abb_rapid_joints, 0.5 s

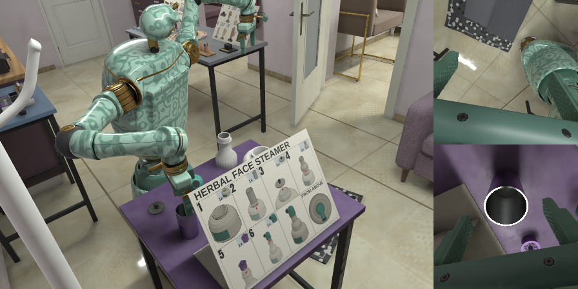R joints 122 76 -104 96 -122 113 -70, 491 -466 136, 0 0 -100, -80 60 0, 87. L joints 37 134 -15 118 163 -100 41, 338 440 288, 0 0 -100, 0 -100 0, 110. Torso joints 209. Base. Camera 954 -1026 792, -42 72 -55, 89 44 -10
T_ROB_R: MoveAbsJ [121.7,75.7,-104.3,96.0,-122.2,112.5,-70.1], vmax, fine, tool0;
T_ROB_R: g_MoveTo 86.8;
T_ROB_L: MoveAbsJ [37.4,134.4,-15.3,118.4,162.6,-99.6,40.9], vmax, fine, tool0;
T_ROB_L: g_MoveTo 110.0;
Set_torso [209.0];
Set_base [0.0,0.0,0.0];

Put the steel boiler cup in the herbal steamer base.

T_ROB_R: MoveAbsJ [120.0,75.5,-104.3,96.1,-121.7,110.5,-68.8], vmax, fine, tool0;
T_ROB_R: g_MoveTo 75.8;
T_ROB_L: MoveAbsJ [37.3,134.3,-15.2,118.3,162.6,-99.6,40.9], vmax, fine, tool0;
